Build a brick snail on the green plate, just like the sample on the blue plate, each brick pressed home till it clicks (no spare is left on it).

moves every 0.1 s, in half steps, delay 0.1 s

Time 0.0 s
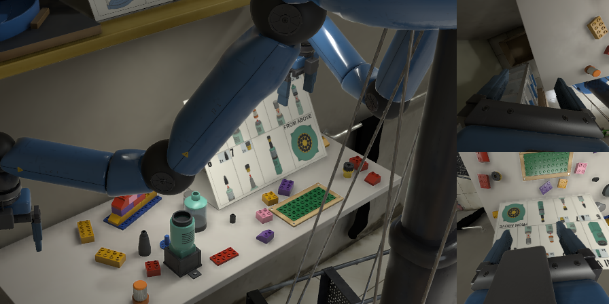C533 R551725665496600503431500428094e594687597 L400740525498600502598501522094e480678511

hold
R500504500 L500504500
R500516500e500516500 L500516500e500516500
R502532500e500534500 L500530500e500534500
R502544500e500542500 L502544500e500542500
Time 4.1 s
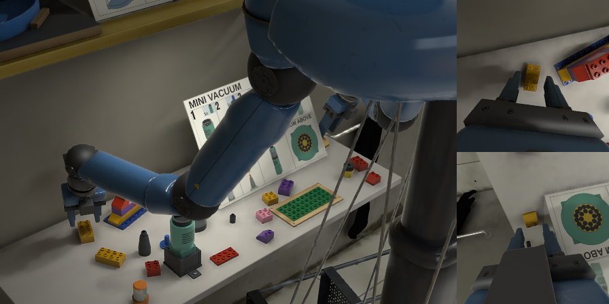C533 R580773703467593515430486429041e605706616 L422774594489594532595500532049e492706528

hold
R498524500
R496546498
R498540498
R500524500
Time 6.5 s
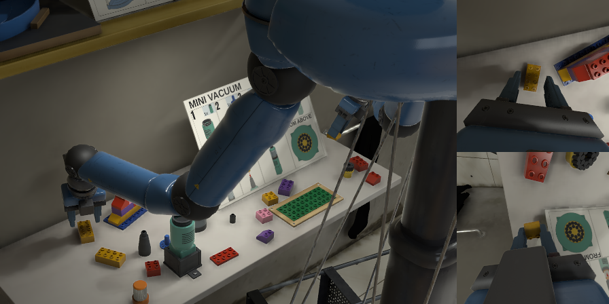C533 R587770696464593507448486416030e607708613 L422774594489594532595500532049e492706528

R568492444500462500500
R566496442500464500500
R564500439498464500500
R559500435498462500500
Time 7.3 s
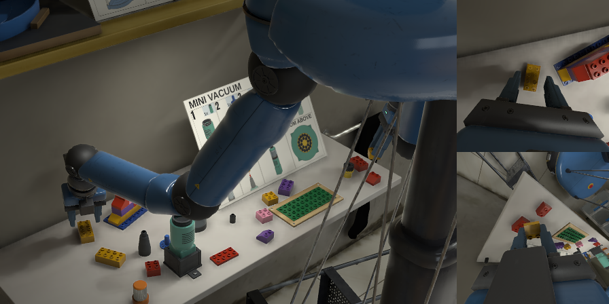C533 R609769666466593487501486401030e613713597 L422774594489594532595500532049e492706528

R447498435500464500500
R434500447500464500500
R429500454498464500500
R427500458498464500500
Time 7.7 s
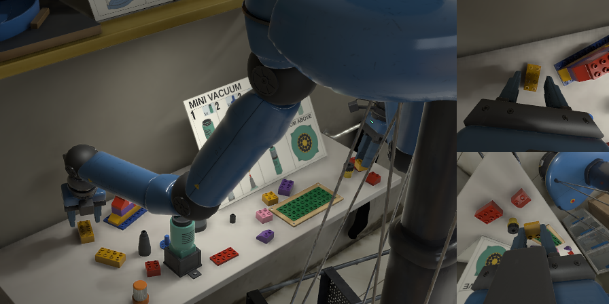C533 R597768653471593478528486405030e609715587 L422774594489594532595500532049e492706528

R427504460500464502500
R427506460500464502500
R429508461500466502500
R442516468500470502500
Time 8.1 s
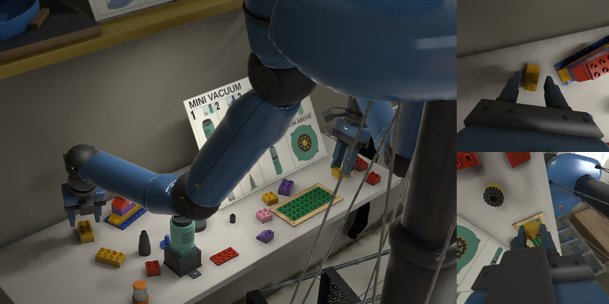C533 R581769644479593470554486417030e606716583 L422774594489594532595500532049e492706528

R457524477498476502500
R477524488500488500500
R494520497500496500500
R502514500
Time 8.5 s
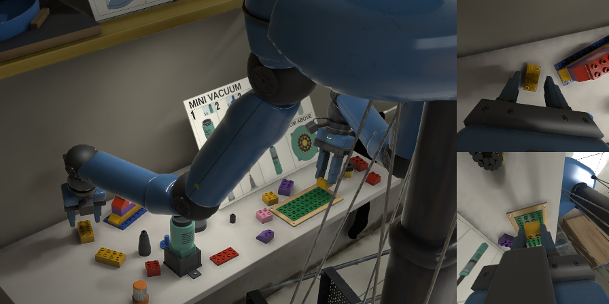C533 R573774640483593467565486426030e605716582 L422774594489594532595500532049e492706528

R502506502
hold
R500500500
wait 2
R500502498507502505500 L500524498
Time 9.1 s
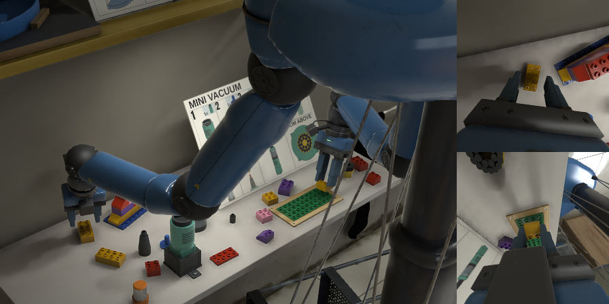C533 R573776640483593467566486426030e605716583 L422774594489594532595500532049e492706528

R498502498511502509500 L500546498
R498502498513500511500 L500540498
R500502498513500511500 L500524498
R500510500 L500512498
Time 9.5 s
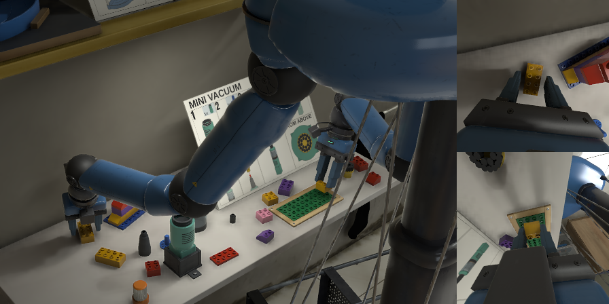C533 R573776640478594474566494425030e606716578 L422781594489594532595500532049e491705529

R500516500502500502500
R500514500
R500510500
R500508500
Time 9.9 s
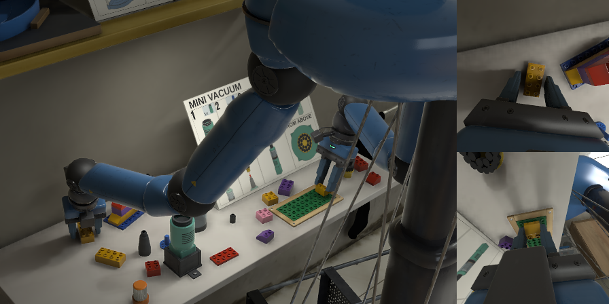C533 R573779640475594477566499425030e607716576 L422783593489594532595500532049e490704529

R500506500
hold
hold
R500504500 L500500502
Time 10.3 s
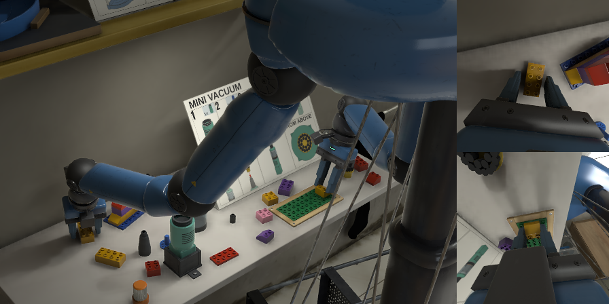C533 R573780640475594477566499425030e607716576 L422783593489594532595500532049e490704529

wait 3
R500510498
R498516498
R498522496
R498524496
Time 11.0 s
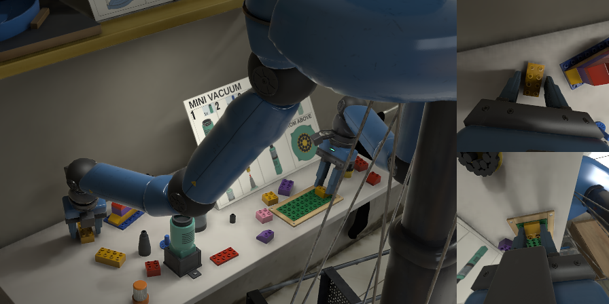C533 R572781640475594477566499425030e607716576 L422783593489594532595500532049e490704530

R498526496
R498528496
hold
hold
R500514498500500498514 L500500504500500500469
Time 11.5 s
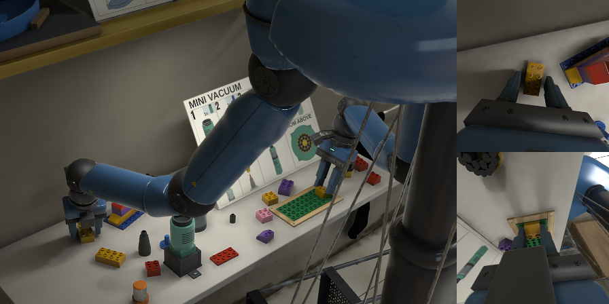C533 R572781640475594477566499425030e607716577 L422783593489594532595500532049e490704530

R500502500
R500500500
hold
R502498498 L500500498
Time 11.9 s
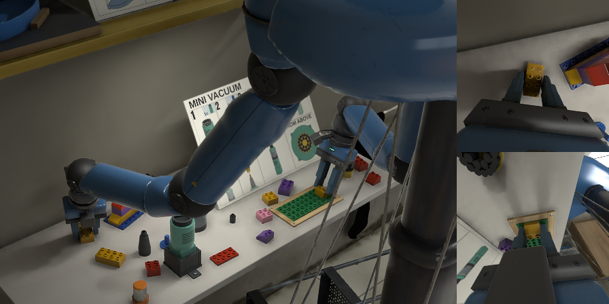C533 R572781640475594477566499425033e607716576 L422783594489594532595500532031e490705529

hold
hold
hold
hold
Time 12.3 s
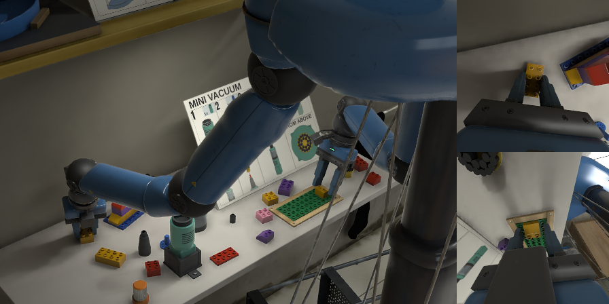C533 R573780640476594477566499425044e607716576 L422783593489594532595500532030e490705529

hold
R500486500 L500486500
R499470506504500498500 L502470500500502500500
R498458534511500491500 L506446501500508500500
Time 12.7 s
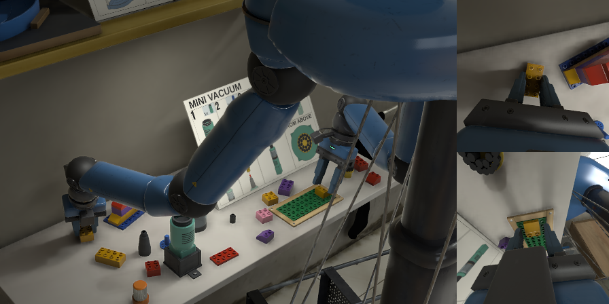C533 R573778640476594478566499425044e607716576 L422781593489594532595500532030e491705529

R497454567516500482500 L515424504500516500500
R495460587520500480500 L529412511500520500500
R494470595520500480500 L546414515500520498500
R495476585518500482500 L562424519500522498500
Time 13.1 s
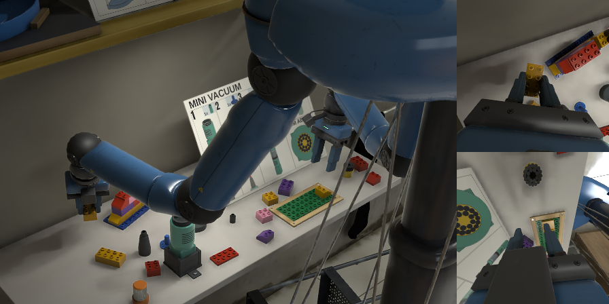C533 R572769655489599490566500425044e604716584 L427764595492594534598501521030e494707527

R497480569514500484500 L579438524500522498500
R499488546511500489500 L591452526500522500500
R499492526507500493500 L598466530500522500500
R499496510 L600478529500522498500
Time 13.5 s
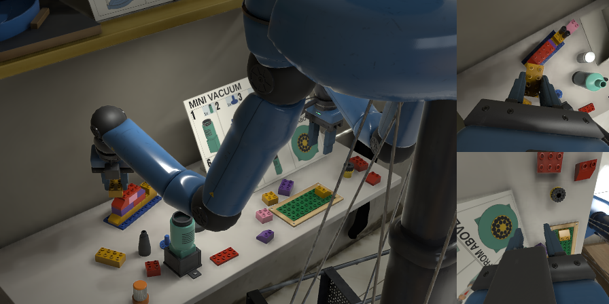C533 R572766669499600499566500425044e600714594 L445751600498594534600501504030e502710526

L600486531500522498500
R500500500 L600494531500522498500
L602500529500522498500
L602502531502520500500
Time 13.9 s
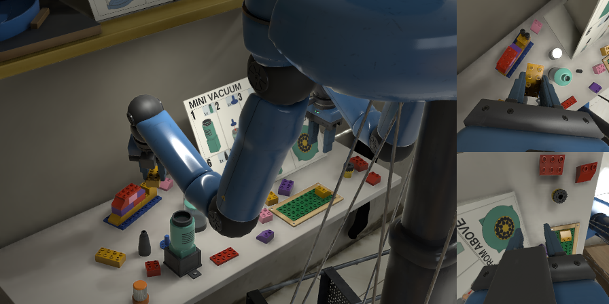C533 R572765670500600500566500425044e600714595 L467748606504594534599500487030e510712524

L602506531500520500500
L600510529500522500500
L600512529502522498500
L600514529502522498500
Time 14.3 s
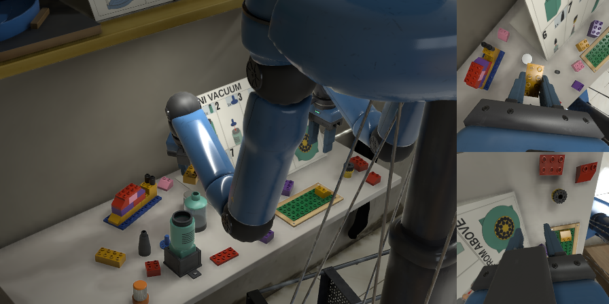C533 R572765669500600500566500425044e600714595 L490750612509594533596501472030e517714523

L600516529500522498500
L600516529500520500500
L600516529500520500500
L598518528500522498500
